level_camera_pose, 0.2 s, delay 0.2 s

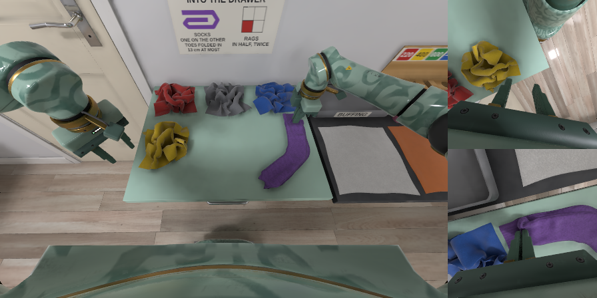R 264 486 405, 1 100 -1, 1 -1 -100, 3. L -258 368 205, 1 100 0, -64 1 -77, 43. Base. Head 0 60. Camera 1271, 0 87 50, 100 0 0
R566621351501600499501499400003 L435592301501600500436501423043 B500500500 E500500

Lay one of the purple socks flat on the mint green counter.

R566616353501600500501500400002
